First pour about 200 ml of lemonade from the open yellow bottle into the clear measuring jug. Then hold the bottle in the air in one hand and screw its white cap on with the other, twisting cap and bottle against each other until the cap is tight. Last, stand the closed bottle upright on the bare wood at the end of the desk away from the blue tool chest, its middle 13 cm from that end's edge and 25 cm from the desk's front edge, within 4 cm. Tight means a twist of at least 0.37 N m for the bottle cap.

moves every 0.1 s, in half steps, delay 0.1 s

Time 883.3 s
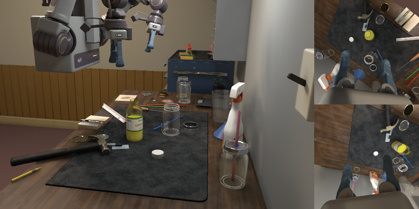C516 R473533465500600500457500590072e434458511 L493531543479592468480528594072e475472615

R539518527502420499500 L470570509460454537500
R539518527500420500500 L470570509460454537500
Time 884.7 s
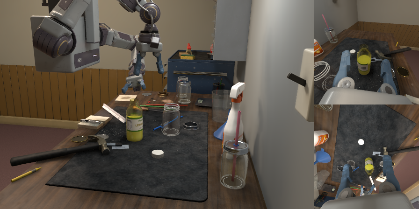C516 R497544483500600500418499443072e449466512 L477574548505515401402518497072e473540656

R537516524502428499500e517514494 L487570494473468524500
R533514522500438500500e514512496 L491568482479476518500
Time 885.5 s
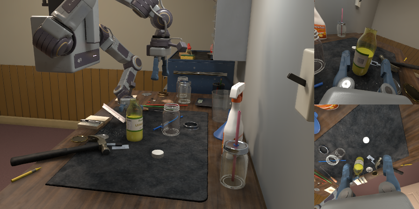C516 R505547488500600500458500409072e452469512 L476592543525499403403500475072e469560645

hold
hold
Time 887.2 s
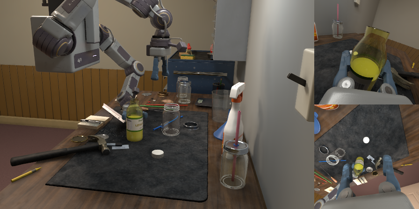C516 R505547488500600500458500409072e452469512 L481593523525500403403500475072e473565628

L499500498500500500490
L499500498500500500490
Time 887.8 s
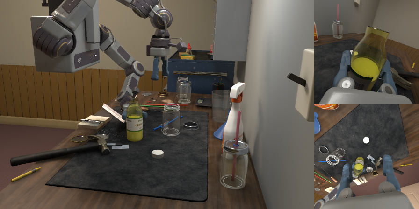C516 R505547488500600500458500409072e452469512 L481593523525500403403500475069e473565628

hold
hold
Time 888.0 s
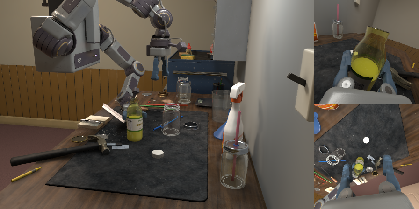C516 R505547488500600500458500409072e452469512 L481593523525500403403500475068e473565628

hold
L501496497501500502490
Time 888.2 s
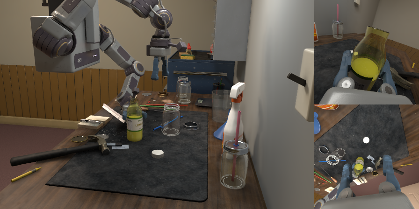C516 R505547488500600500458500409072e452469512 L481593523525499403403500475068e473565628

L501488497
L500470500500500500500
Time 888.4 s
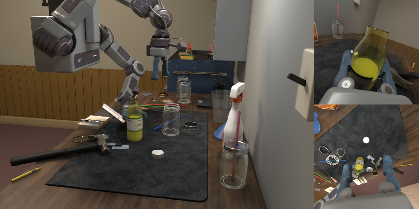C516 R505547488500600500458500409072e452469512 L481593523525500403403500475067e473565628

L500448500
L506428501
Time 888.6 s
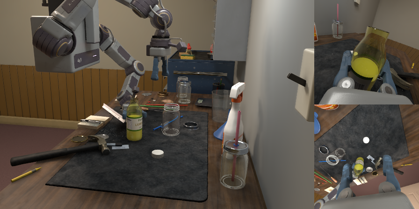C516 R505547488500600500458500409072e452469512 L481592523525500403403500475067e473564629

L508410502e522464524
L519400507
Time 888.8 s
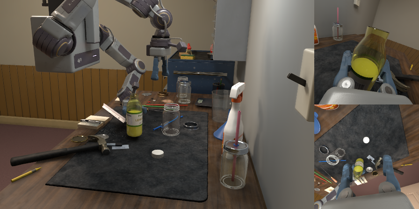C516 R505547488500600500458500409072e452469512 L481586523525500403403500475067e475562630

L529396512
L544398517
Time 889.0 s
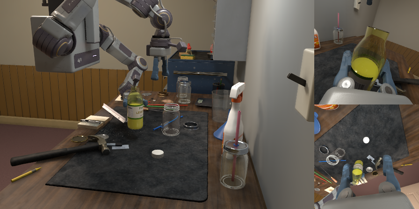C516 R505547488500600500458500409072e452469512 L482578524525500403403500475067e477558633

L556404521500498500500
L570416529500494500500
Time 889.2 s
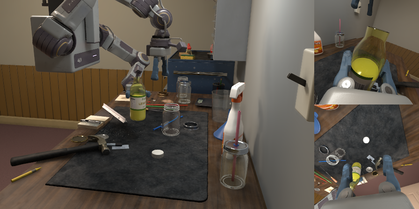C516 R505547488500600500458500409072e452469512 L487567526525500403403500475067e481550637

L581434534500490500500
L594454540499484498500
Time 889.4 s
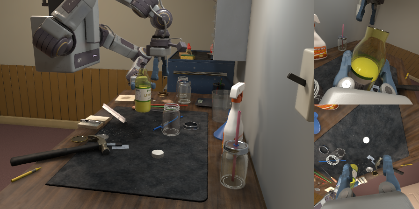C516 R505547488500600500458500409072e452469512 L491562527526501403403500474067e482546639

L604474545499480498500
L611486548499474498500e493482526
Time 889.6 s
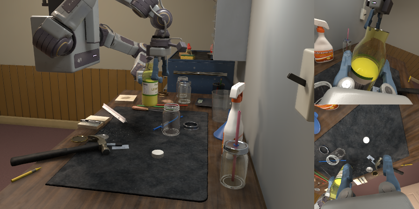C516 R505547488500600500458500409072e452469512 L498557531529500404404500471067e483542642

L615492550500472500500e492488521
L615494550500472500500
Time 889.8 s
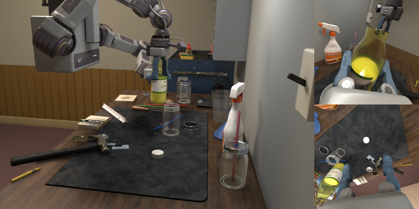C516 R505547488500600500458500409072e452469512 L508556535536500407407500464067e482540644

L616496552500472500500
L616496552500472500500
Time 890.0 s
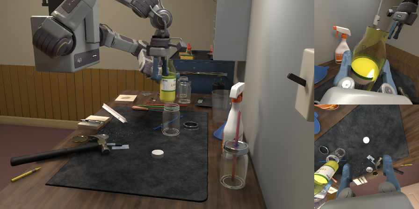C516 R505547488500600500458500409072e452469512 L518555539544500410410500456067e482539646

L616496552500472500500
L616496552500472500500
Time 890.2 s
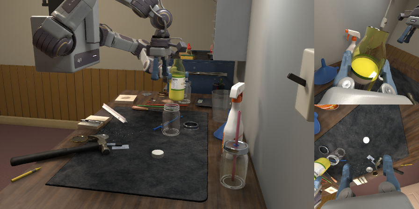C516 R505547488500600500458500409072e452469512 L530555545552500415415500448067e482537646

L618496551500472500500
L611496548500474500500
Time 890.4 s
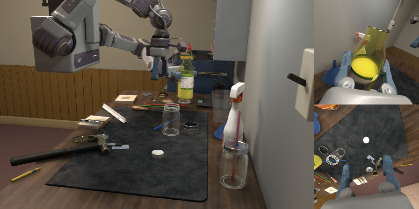C516 R505547488500600500458500409072e452469512 L538555549557500418418500443067e482537646

L600496545500476500500
L580496537500480500500
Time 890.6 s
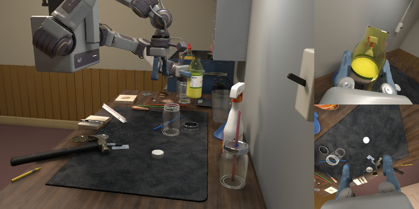C516 R505547488500600500458500409072e452469512 L548554553563500423423500437067e483536645

L558498527501484502500
L536498515
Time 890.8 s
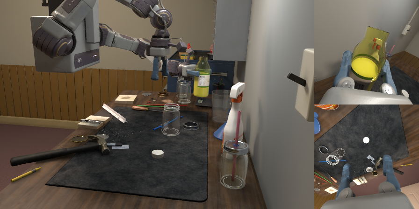C516 R505547488500600500458500409072e452469512 L555554557568500427427500432067e484536644

L519500507
L507500503500498500500
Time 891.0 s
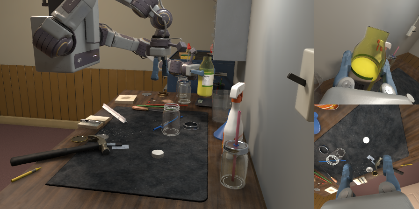C516 R505547488500600500458500409072e452469512 L559554558571500429429500429067e485536643

hold
hold
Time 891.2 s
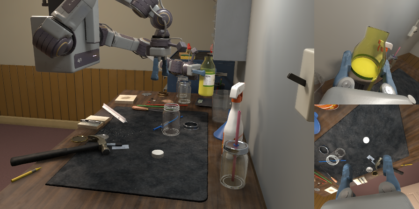C516 R505547488500600500458500409072e452469512 L560554559571500430430500429067e485536643

hold
R500508500 L503502505497500502500
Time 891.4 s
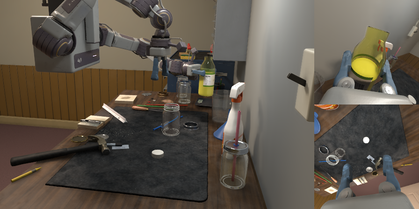C516 R505547488500600500458500409072e452469512 L560554559571500430430500429067e485536643

R500518500 L506506510494500506500
R500536500 L513512520489500512500
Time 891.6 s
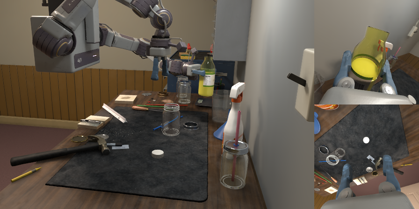C516 R505547488500600500458500409072e452469512 L560554559571500430430499429067e485536643

R500550500e518514498 L519518530481500519500
R498566501e522518493 L525524539476500525500
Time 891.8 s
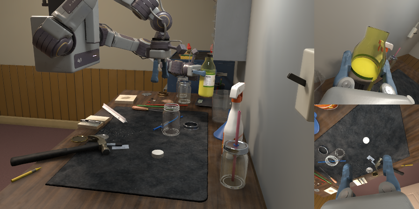C516 R505550488500600500458500409072e453470512 L561555560571500430430495429067e484536643

R498576501e526524493 L527528542472500527500
R498584501e529528489 L526530541472500530500
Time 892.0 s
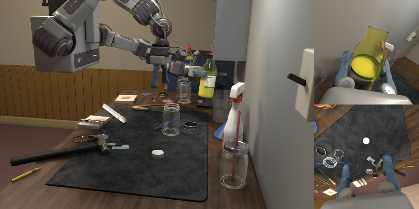C516 R505555488500600500458500409072e455472512 L563557563571500430430485430067e484538643

R498584501e530530488 L523530535470500531500
R498584501 L520526528468498532500
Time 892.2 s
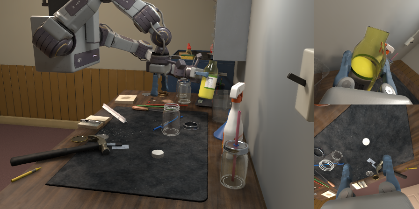C516 R505562488500600500458500409072e458474511 L565560567571500430432473432067e483539643

R498584501 L517524520468498532500
R499586503 L515522516468498532500
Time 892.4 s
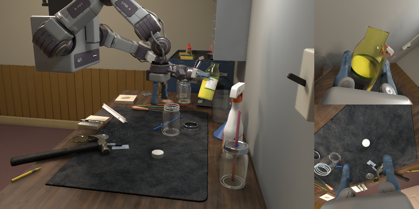C516 R504570488500600500458500409072e460477510 L567562570571500430435461435067e482541643

R499586503 L515520516470500531500
R498584501 L514520515470500531500
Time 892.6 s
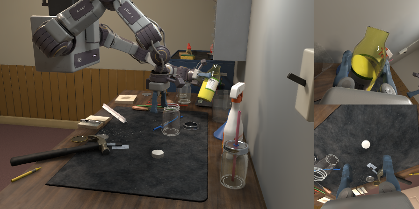C516 R504577488500600500458500409072e463481510 L568564571571500430440449439067e482543642

R498584501 L517516515470500531500
R498584501 L516514514472500530500
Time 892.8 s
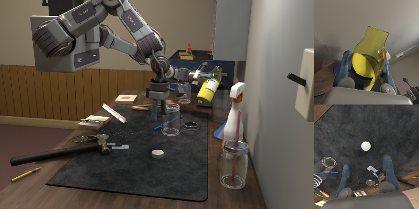C516 R504585488500600500458500409072e466485509 L569566573571500430445438444067e482544641

R498584501 L513512513476500525500
R498576501 L510508508481500519500
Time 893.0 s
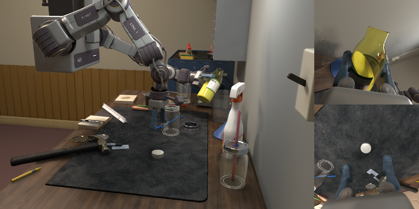C516 R504592488500600500458500409072e469490508 L571567574571500430451428450067e482545641

R498568501 L506508506487498513500
R498550501 L505502504
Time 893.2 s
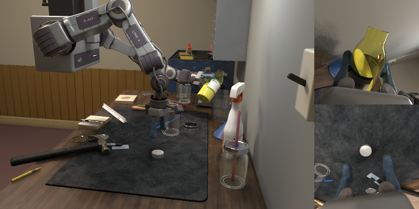C516 R504599489500600500458500409072e471496508 L571569575571500430456422455067e482546640

R500534500 L504500502495500503500
R500518500
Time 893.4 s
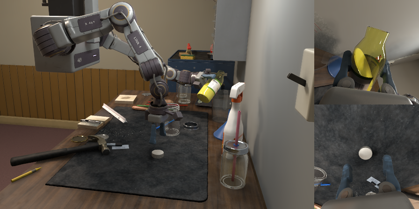C516 R504605489500600500458500409072e473500507 L572569575571500430458420457067e482547639

hold
L500498500
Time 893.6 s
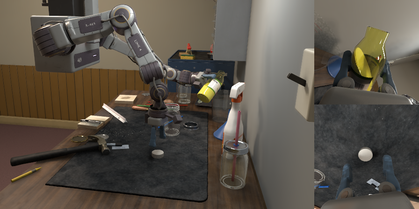C516 R504606489500600500458500409072e473501507 L572569575571500430458419458067e482547639

hold
hold
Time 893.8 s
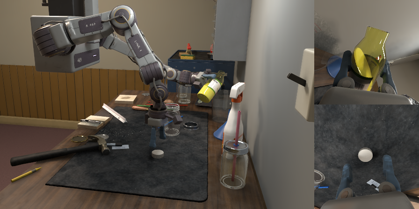C516 R504607489500600500458500409072e473501507 L572569575571500430458419458067e482547639

hold
hold
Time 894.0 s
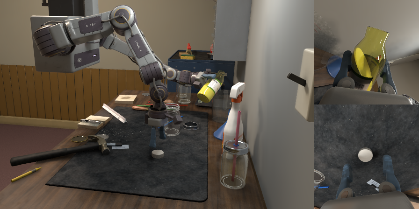C516 R504607489500600500458500409072e473501507 L572569575571500430458419458067e482547639

L501500502498500504500
L505502504493500507500
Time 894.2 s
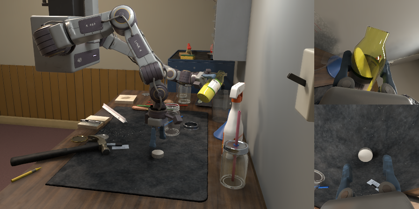C516 R504606489500600500458500409072e473501507 L572569575571500430458419458067e482547639

L507504507487500513500
L511506510483500518500
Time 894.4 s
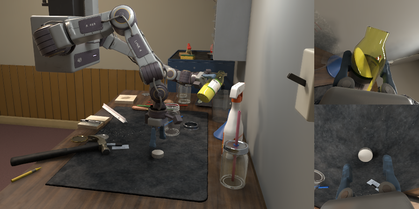C516 R504606489500600500458500409072e473501507 L572569576571500430459418459067e482547639

L509506506477500524500
L505506504473500529500
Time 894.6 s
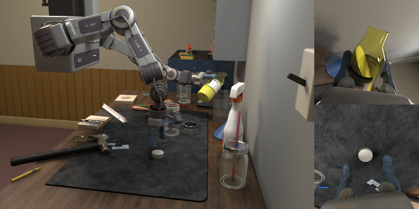C516 R504606489500600500458500409072e473501507 L573570577571500430465413465067e482548638

L501502502472500530500
L500498500473500529500
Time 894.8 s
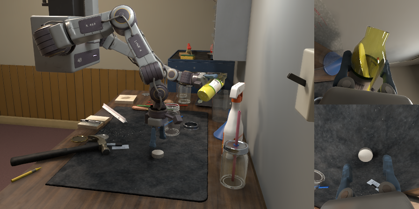C516 R504606489500600500458500409072e473501507 L573570577571500429470409470067e482548638

L500496500474500526500
L500496500476500525500
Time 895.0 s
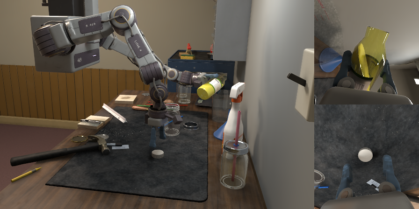C516 R504606489500600500458500409072e473501507 L573570577571500429478405478067e481549638

L501498502476500522500
L503498501480500520500
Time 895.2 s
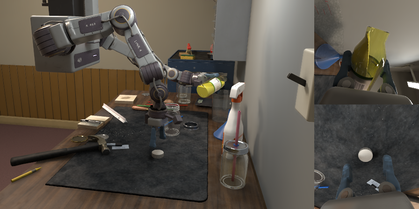C516 R504606489500600500458500409072e473501507 L573570577571500429486402485067e481549638

L503496501484500515500
L503496501489500512500
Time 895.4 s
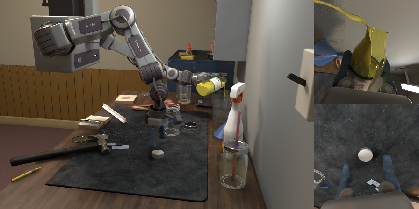C516 R504606489500600500458500409072e473501507 L574570577571500429493401493067e481550638

L501496502492500510500
L501498502494500509500
